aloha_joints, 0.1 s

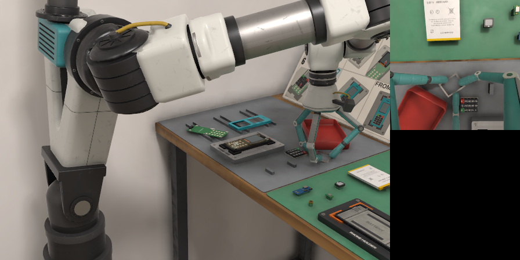R joints 118 30 -125 94 -77 68 85, 562 -113 -20, 3 -7 -100, -87 48 -6, 31, tips 0 -25 167, 13 8 164, -21 14 167. Torso joints 247. Camera -221 -925 537, 44 81 -39, 87 -49 -1
[2.061, 0.530, -2.183, 1.640, -1.339, 1.190, 1.484, 0.17, 0.000, -0.025, 0.167, 0.013, 0.008, 0.164, -0.021, 0.014, 0.167, 0.247]

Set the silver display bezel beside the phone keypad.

[2.063, 0.532, -2.183, 1.641, -1.340, 1.191, 1.483, 0.20, 0.000, -0.027, 0.167, 0.016, 0.010, 0.164, -0.022, 0.015, 0.167, 0.247]
